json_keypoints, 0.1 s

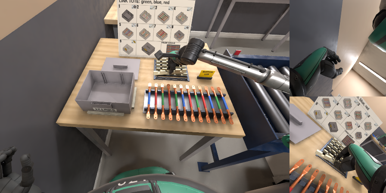R 549 -221 69, 8 -1 -100, 99 -11 9, 0, tips 15 39 124, 17 56 125, 6 44 65, -9 41 58, -21 38 54. L 205 245 193, 65 -45 61, -16 -87 -46, 21, tips 15 -29 124, 21 -64 126, 4 -65 125, -12 -65 122, -28 -67 110. Base. Head -10 49. Camera 114 -13 482, 58 -11 -81, -17 -99 1
{"right": {"points": [539.0, -219.9, 188.4, 539.3, -219.8, 68.0, 559.1, -222.1, 69.7], "thumb": [15.2, 39.4, 124.0], "index": [16.8, 55.7, 125.0], "middle": [6.4, 44.2, 65.0], "ring": [-9.3, 40.7, 58.1], "little": [-20.5, 38.5, 54.0]}, "left": {"points": [127.1, 298.4, 119.1, 201.6, 226.8, 183.4, 208.3, 262.3, 202.3], "thumb": [15.1, -28.9, 124.3], "index": [21.0, -64.5, 125.6], "middle": [4.1, -65.0, 125.4], "ring": [-12.4, -65.3, 121.7], "little": [-27.8, -67.4, 109.6]}, "base": [0.0, 0.0, 0.000], "head": [-0.168, 0.850]}

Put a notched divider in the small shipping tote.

{"right": {"points": [530.1, -189.5, 209.1, 530.3, -190.5, 88.7, 550.2, -189.4, 90.4], "thumb": [16.1, 47.9, 121.1], "index": [17.5, 47.7, 122.0], "middle": [6.3, 44.1, 65.3], "ring": [-9.5, 40.5, 57.8], "little": [-20.0, 38.4, 54.2]}, "left": {"points": [127.1, 298.6, 119.0, 201.7, 227.0, 183.2, 208.4, 262.6, 202.2], "thumb": [15.2, -29.0, 124.4], "little": [-27.8, -67.3, 109.6]}, "base": [0.0, 0.1, 0.000]}
